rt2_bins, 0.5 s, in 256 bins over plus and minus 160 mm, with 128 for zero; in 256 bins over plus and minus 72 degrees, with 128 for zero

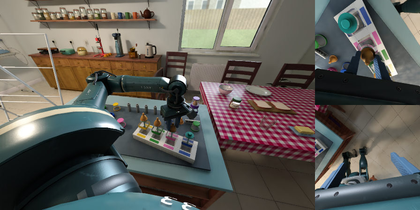R 393 -276 476, 0 0 -100, 0 -100 0, 110. L 380 262 156, 0 0 -100, -93 37 0, 33. Base. Head 46 36. Camera 90 63 530, 56 58 -59, 72 -69 0

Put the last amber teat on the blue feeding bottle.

0 128 128 128 128 128 128 0 129 128 149 128 128 131 169 128 128 128 128 128
